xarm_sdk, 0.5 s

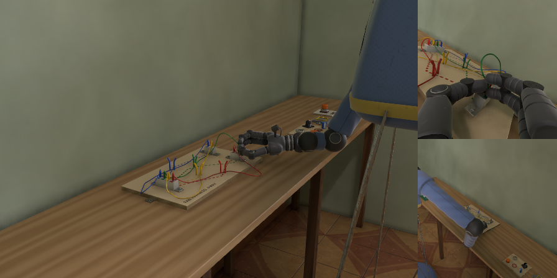R 691 -343 71, 87 49 -8, 49 -83 28, 0, tips 0 -12 158, 15 5 159, -15 8 160. Base. Camera -66 1033 604, 52 -80 -31, -84 -54 0
arm.set_servo_cartesian([690.5, -343.3, 70.7, 106.1, -73.1, 103.8])
arm.set_gripper_position(0)
arm.move_thumb(0.0, -11.6, 158.2)
arm.move_index(15.2, 5.1, 158.9)
arm.move_middle(-15.2, 8.0, 160.1)
base.move(0.0, 0.0, 0.0)

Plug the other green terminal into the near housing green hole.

arm.set_servo_cartesian([688.2, -344.6, 64.8, 106.4, -73.1, 103.5])
arm.move_thumb(0.0, -5.7, 155.4)
arm.move_index(15.2, 2.0, 157.6)
arm.move_middle(-15.2, 2.1, 157.2)
